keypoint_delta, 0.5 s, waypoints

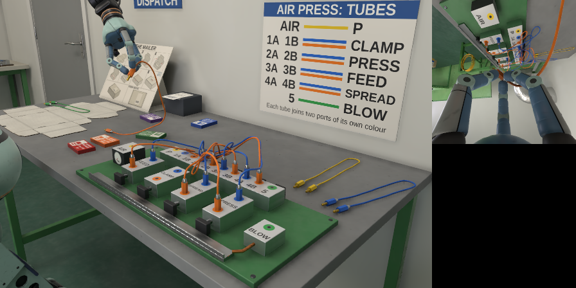R -230 147 1037, 39 73 -56, 91 -40 11, 11, tips 0 -19 147, 10 2 145, -10 4 145. Base. Camera 406, 0 34 94, 100 0 0

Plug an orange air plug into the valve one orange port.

R588545429529500521500499501t500500500i489499495m511498495 B500500500
